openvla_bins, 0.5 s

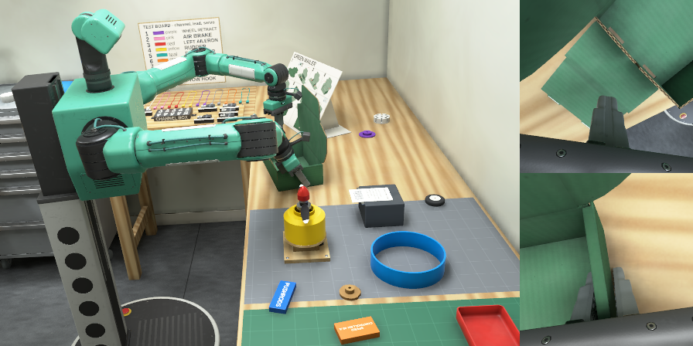R 150 28 1705, 55 70 46, 20 43 -88, 17. L 74 -165 1918, 8 89 45, -69 37 -62, 0. Base. Camera 809, -7 -89 -44

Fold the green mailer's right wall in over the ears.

127 118 124 128 128 128 27 124 116 152 122 66 97 0 128 128 128
